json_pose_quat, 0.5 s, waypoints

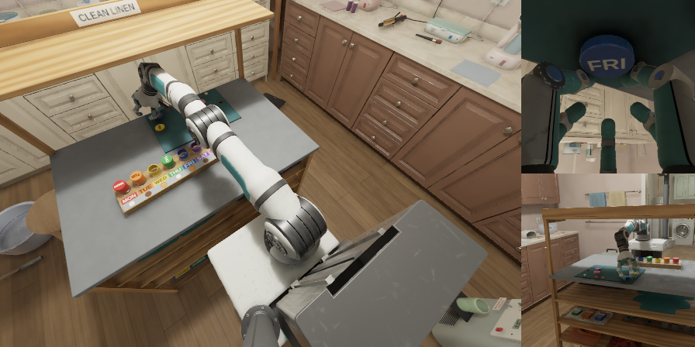R 924 160 39, 44 33 -83, 19 87 45, 55, tips 0 -35 146, 34 -11 147, 21 29 147, -21 29 146, -34 -11 146. Base. Camera 0 148 676, 43 -30 -85, -58 -82 0
{"arm": {"position": [0.924, 0.160, 0.039], "rotation": [0.201, 0.145, 0.947, 0.207], "gripper": 0.055, "thumb": [0.000, -0.035, 0.146], "index": [0.034, -0.011, 0.147], "middle": [0.021, 0.029, 0.147], "ring": [-0.021, 0.029, 0.146], "little": [-0.034, -0.011, 0.146]}, "base": [0.000, 0.000, 0.000]}

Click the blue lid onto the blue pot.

{"arm": {"position": [0.840, 0.098, 0.030], "rotation": [0.052, 0.151, 0.986, 0.052], "index": [0.035, -0.011, 0.146]}}
